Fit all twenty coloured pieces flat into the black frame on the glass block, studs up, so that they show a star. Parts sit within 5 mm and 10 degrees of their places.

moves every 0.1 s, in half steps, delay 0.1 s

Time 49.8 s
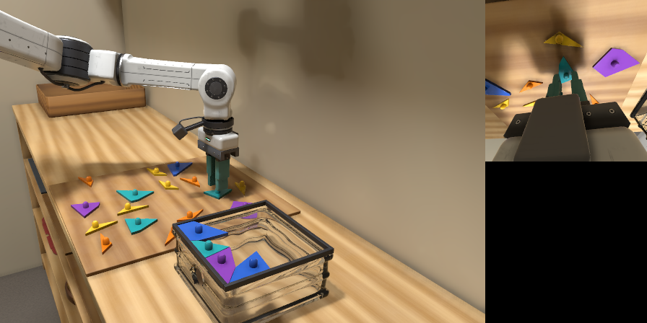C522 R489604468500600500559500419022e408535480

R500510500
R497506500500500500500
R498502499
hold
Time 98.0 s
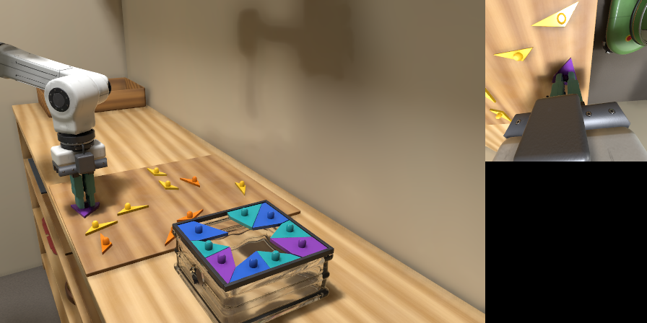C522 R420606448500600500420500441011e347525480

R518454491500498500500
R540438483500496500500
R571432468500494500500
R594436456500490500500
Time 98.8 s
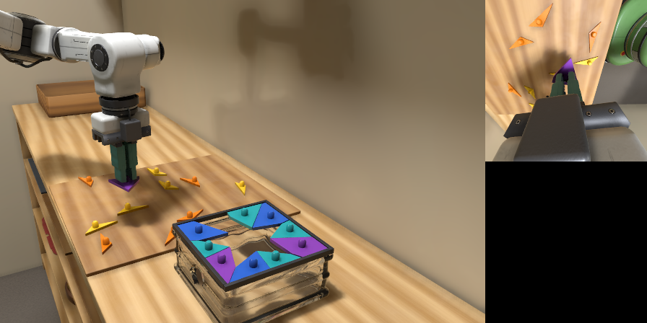C522 R449584435499600500426500433011e382524488

R614474425498486499500e650504466
R612480421500486497500e642502454
R609488419500488497500e635500443
R602494418501488498500
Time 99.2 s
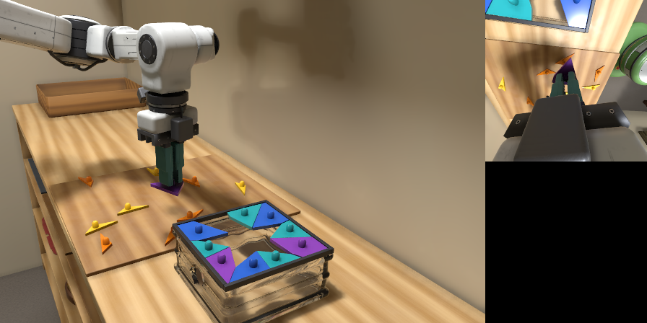C522 R473579419499600500433499426011e415525482

R588504428501490498500
R570514441500492497500
R545520464
R521520484498496499500
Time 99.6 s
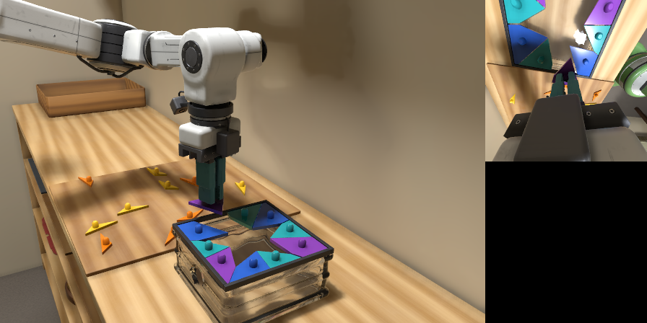C522 R489580405499600500438500422011e437526469

R508512496
R503504500
hold
hold
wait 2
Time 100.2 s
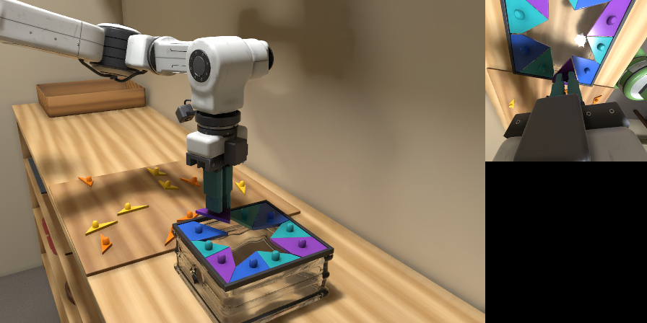C522 R492583403500600499439500421011e439527466

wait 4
R498502499
R498506499
R498510499
R500512500
R500512500
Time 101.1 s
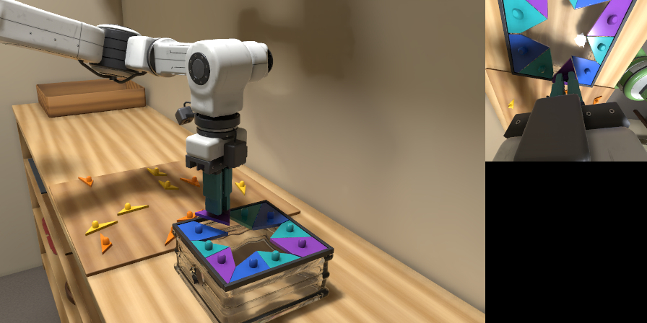C522 R492584403500600500439500421011e439528466

R500510500
R500510500
R498508499
R497506500
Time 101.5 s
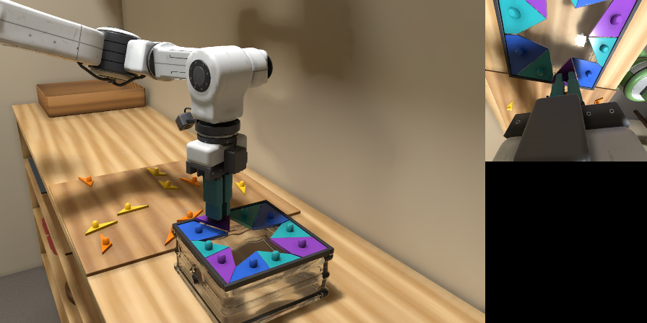C522 R492586403500600499439499421011e438530466

R497504500
R497504500e500494503
hold
hold
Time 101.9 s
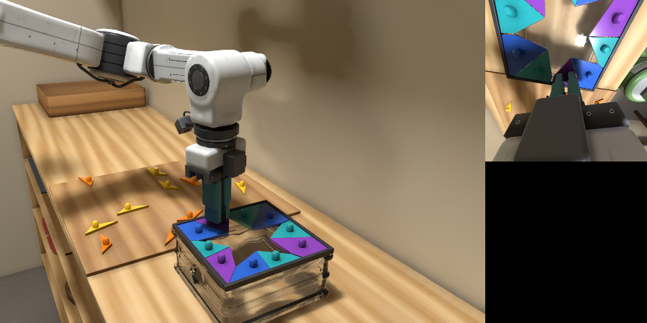C522 R492588403500600499439500421011e438530466

R500500500500500500511
hold
hold
hold
hold
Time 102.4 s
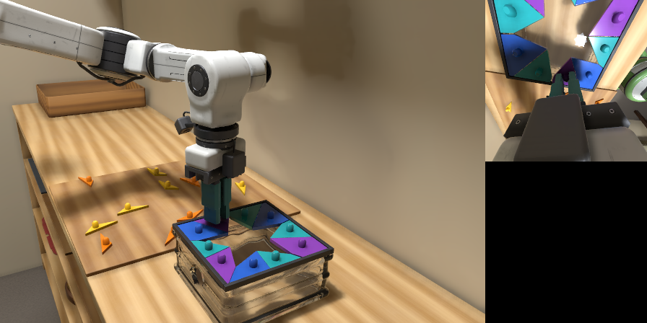C522 R492588403500600499439500421018e438529466

hold
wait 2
R500488500
R497476503500498500500
R484468516500486500500
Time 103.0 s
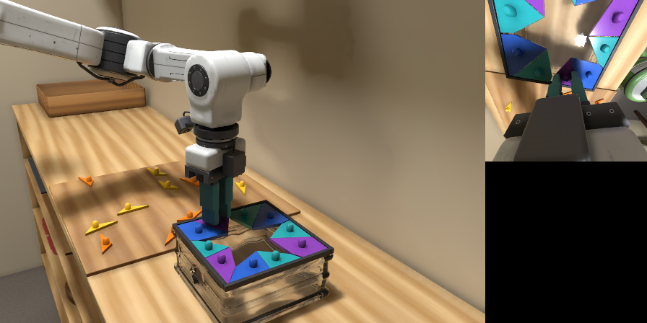C522 R492588403500600499439500421022e438529466

R469468531500472500500
R451486553500454500500
R440512567502442501500
R434542570502440501500e407534540
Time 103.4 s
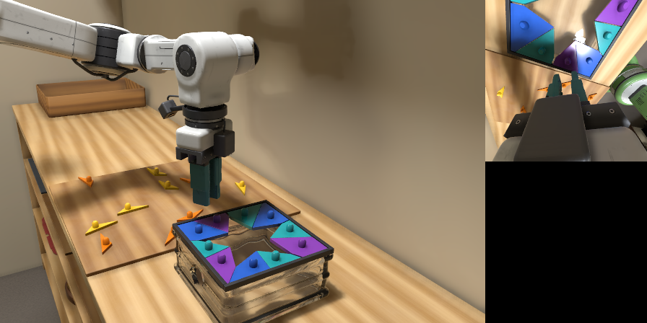C522 R486582410501600500456500410022e431528472

R441560562500444500500e406540529
R455570546500458500500e423542514
R473570527500474500500
R487554513
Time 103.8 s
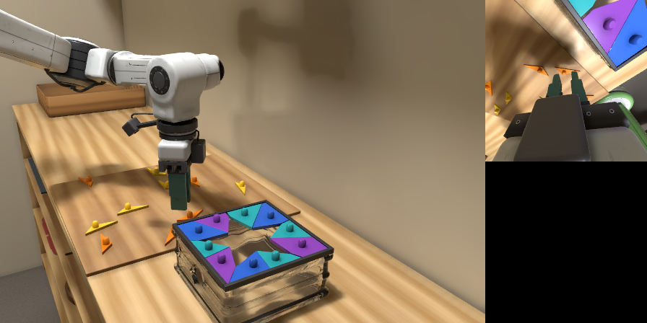C522 R473593422501600500494500400022e412537478

R495534506
R499516502502500501500
hold
R501498498500500500500
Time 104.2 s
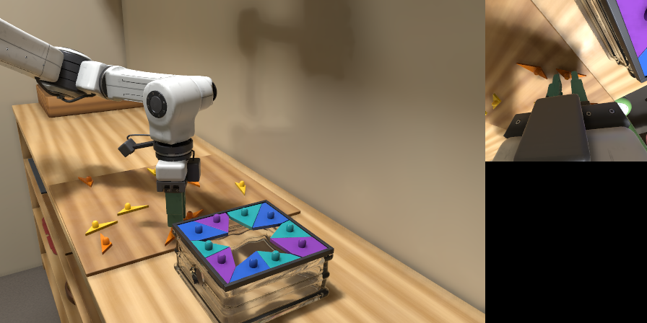C522 R472602424500600500499500400022e408541477

hold
hold
R500500500
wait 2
R500508500
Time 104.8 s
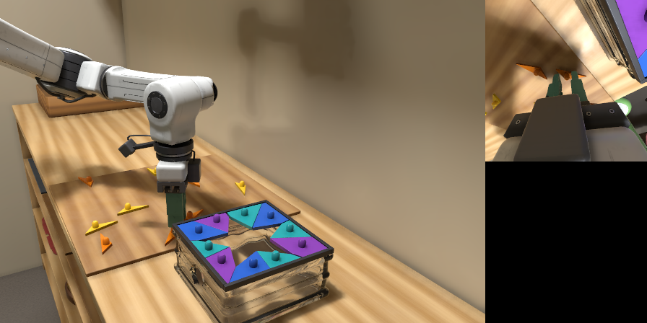C522 R472602424500600500499500400022e408541477

R500516500
R500518500
R500514500500500500478
R498510499
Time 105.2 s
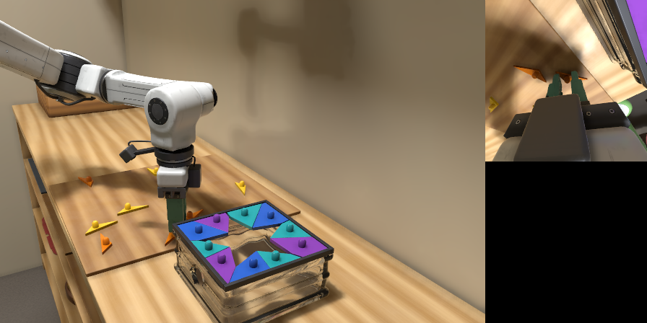C522 R472605424500600500499500400022e408542477

hold
hold
R501500498
hold
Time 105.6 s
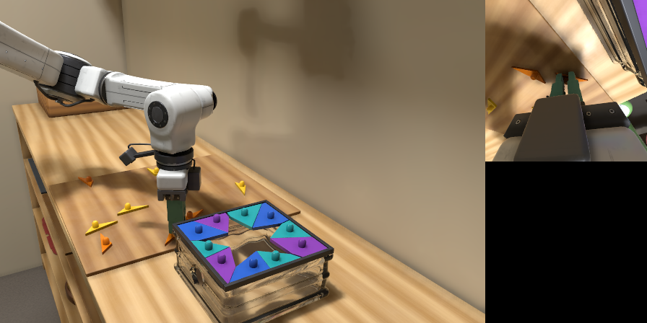C522 R472606424500600500499500400011e408543476

hold
hold
R500488500
R500474500
R501450498
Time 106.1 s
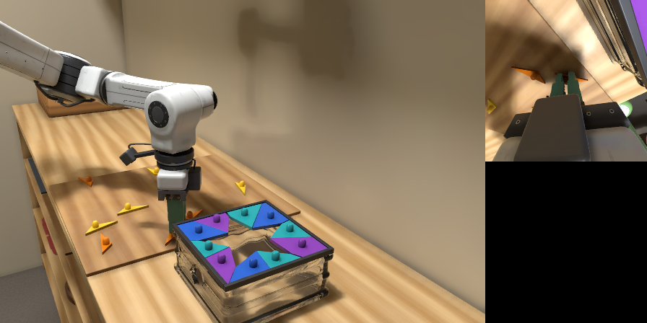C522 R472605424500600500499500400011e408543476

R505426494e522464511
R512402482500496500500e540454508
R524390468500494500500e559450497
R539396447499492502500e587432486
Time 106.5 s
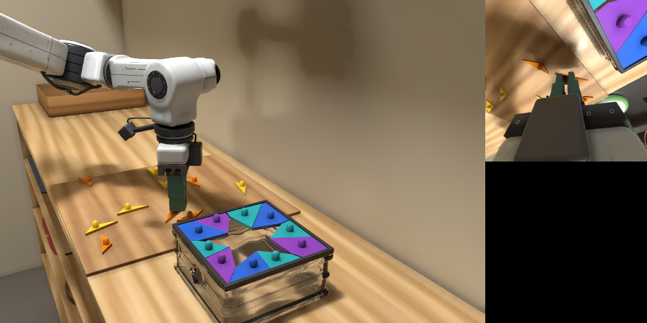C522 R473590422501600500500500400011e412536478

R554412425499490502500e608426470
R568440408500486500500e614452447
R574468401500484500500e610480427
R574500398500484500500e599496418
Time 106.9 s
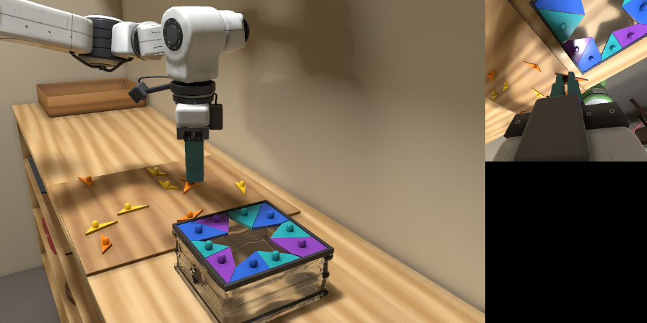C522 R482573411500600500506500400011e433523472

R570526402500486497500e582508417
R558544421500488497500e557518431
R542552444500492497500
R524546471500496497500
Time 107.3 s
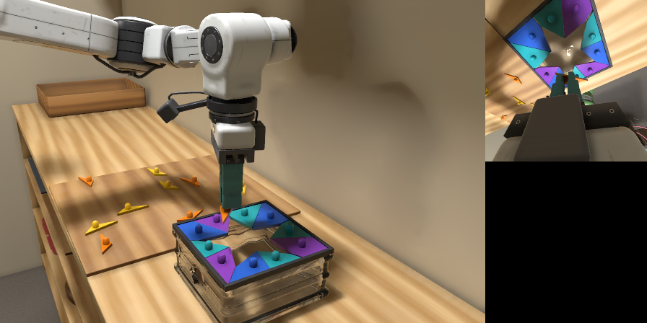C522 R499575388499600500518500402011e451524455

R509532489
R501516498
R500506500
R500502500500498500500
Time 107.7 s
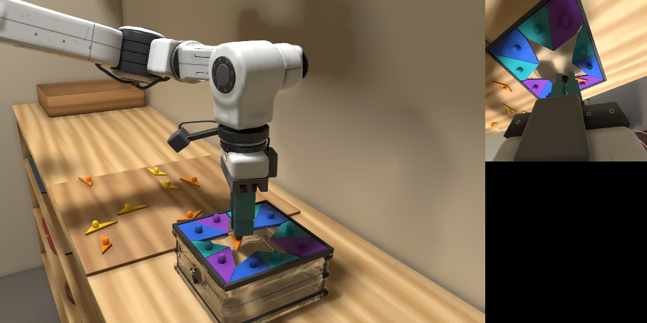C522 R502582384500600500520500402011e453528451

R500500500
hold
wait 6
R500502500
R500506500
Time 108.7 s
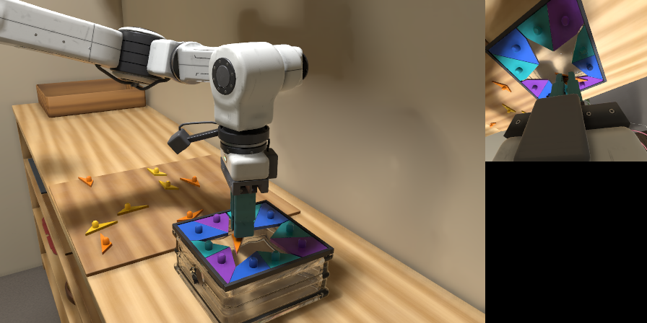C522 R502583384500600500521500402011e453528451

R500510500
R500510500
R500510500
R500512500
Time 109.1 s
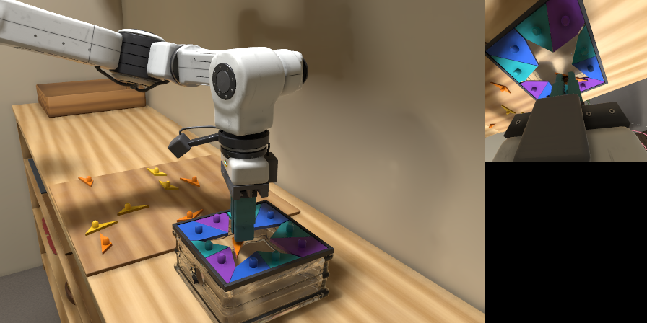C522 R502584384500600500521500402011e453529451

R500512500
R498508499
R497504495
R497504495
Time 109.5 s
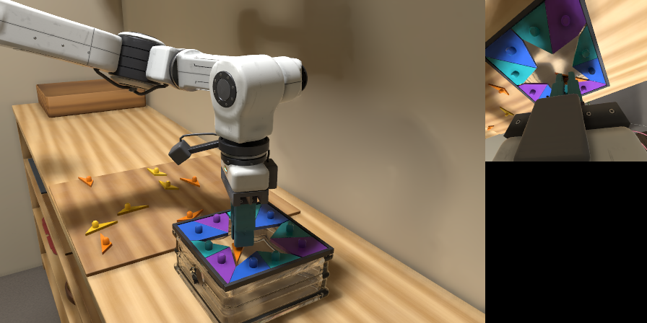C522 R502587384500600500521500402011e453530451

R498504496
hold
hold
R500500500
